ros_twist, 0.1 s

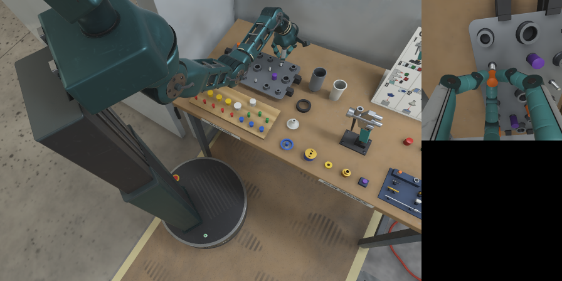R 619 189 71, 0 0 -100, -99 15 0, 11, tips 0 -13 152, 13 8 152, -12 7 152. Base. Camera 44 -425 981, 11 43 -90, 86 -49 -13

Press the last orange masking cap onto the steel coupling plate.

twist: {linear: {x: -0.005, y: 0.002, z: -0.063}, angular: {x: 0.00, y: 0.00, z: 0.00}}
gripper: {position: 0.000}
thumb: {thumb_x: 0.000, thumb_y: 0.000, thumb_z: 0.000}
index: {index_x: 0.000, index_y: 0.000, index_z: 0.000}
middle: {middle_x: 0.000, middle_y: 0.000, middle_z: 0.000}
cmd_vel: {linear: {x: 0.000, y: 0.000}, angular: {z: 0.00}}
